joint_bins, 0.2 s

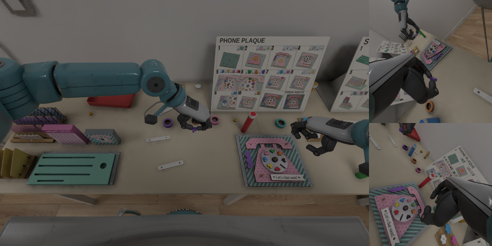R joints -39 68 29 131 68 -50 -2, 343 -352 937, 0 0 -100, 87 50 0, 13, tips 18 27 106, 18 66 108, 6 44 74. L joints 82 23 -96 98 90 -46 -25, 399 -34 926, 1 -1 -100, 9 100 -1, 3, tips 18 -33 106, 18 -58 108, 6 -44 63. Torso joints 345. Base. Head 0 57. Camera 125 0 1388, 54 0 -84, 0 -100 0

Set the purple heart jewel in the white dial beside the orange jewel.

128 128 128 128 128 128 128 34 128 128 128 128 128 128 128 128 128 128 128 128 128 128 128 128 0 128 128 128 128 128 128 128 128 128 128 120 79 128 128 128
